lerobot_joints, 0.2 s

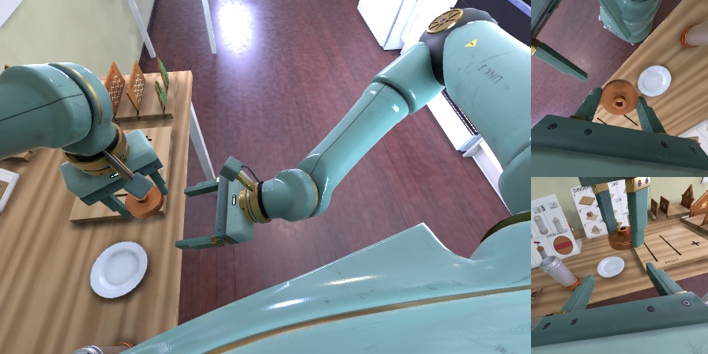R joints 85 32 -129 129 -24 -42 -64, 324 35 162, 33 86 -38, 94 -35 1, 90. L joints 82 32 -85 118 119 -114 138, 369 96 198, -1 0 -100, -26 97 0, 60. Torso joints 426. Base. Camera 103 -26 588, 49 -20 -85, -37 -93 0
{"right_j1.pos": 85.4, "right_j2.pos": 31.8, "right_j3.pos": -129.4, "right_j4.pos": 129.3, "right_j5.pos": -23.5, "right_j6.pos": -42.1, "right_j7.pos": -64.5, "right_grip.pos": 82, "left_j1.pos": 82.3, "left_j2.pos": 31.6, "left_j3.pos": -85.3, "left_j4.pos": 117.7, "left_j5.pos": 119.1, "left_j6.pos": -114.3, "left_j7.pos": 137.9, "left_grip.pos": 55, "t1.pos": 425.7, "forward.pos": 0.0, "left.pos": 0.0, "turn_left.pos": 0.0}

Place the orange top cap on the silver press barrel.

{"right_j1.pos": 85.5, "right_j2.pos": 31.1, "right_j3.pos": -129.4, "right_j4.pos": 129.7, "right_j5.pos": -22.4, "right_j6.pos": -43.3, "right_j7.pos": -64.9, "right_grip.pos": 82, "left_j1.pos": 82.3, "left_j2.pos": 32.4, "left_j3.pos": -85.3, "left_j4.pos": 118.8, "left_j5.pos": 118.9, "left_j6.pos": -114.1, "left_j7.pos": 138.2, "left_grip.pos": 47, "t1.pos": 425.7, "forward.pos": -10.6, "left.pos": 7.0, "turn_left.pos": 1.2}
